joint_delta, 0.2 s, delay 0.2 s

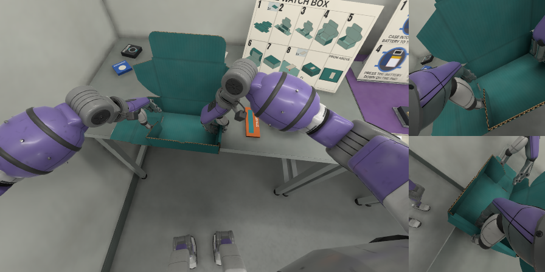R joints 54 32 -55 104 56 -85 -22, 398 -88 897, -6 -35 -94, 22 91 -35, 11, tips 14 35 123, 19 60 124, 4 62 124, -11 59 120. L joints 44 49 -49 113 42 -59 41, 443 136 911, -9 -19 -98, -97 25 4, 59, tips 19 -33 125, 21 -106 124, 4 -108 125, -13 -107 121. Torso joints 510. Base. Head -6 60. Camera 103 -7 1388, 50 -5 -87, -10 -99 0

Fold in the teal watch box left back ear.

R504496495497495492503490t504530486i501482493m500495499r499498499 L484558527426641615391501t500500500i500500500m500501500r500500500 B500500500
